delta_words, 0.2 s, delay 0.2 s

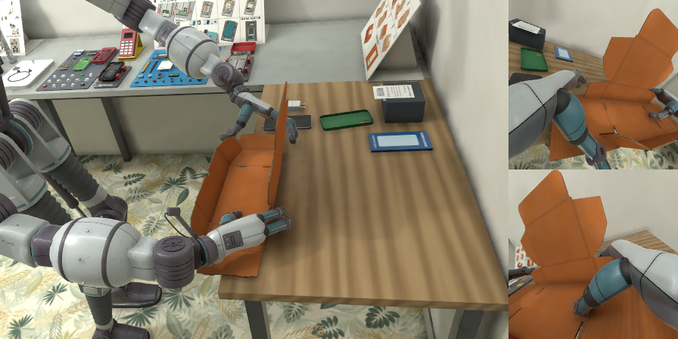R -71 760 764, 30 51 80, 95 -28 -17, 89, tips 38 1 150, 30 111 155, 6 111 154. L -77 748 1061, -15 57 -81, -98 0 18, 119, tips 21 45 130, 30 -160 130, 5 -160 132. Base. Camera 1531, -7 62 78, 99 11 0

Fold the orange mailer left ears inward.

R down 15 away 6 tipnear 1 cw 1 tipright 2 open 9t478491498i501499500m500500500 L left 3 down 1 near 25 ccw 1t500500500i500500500m500500500 B500500500
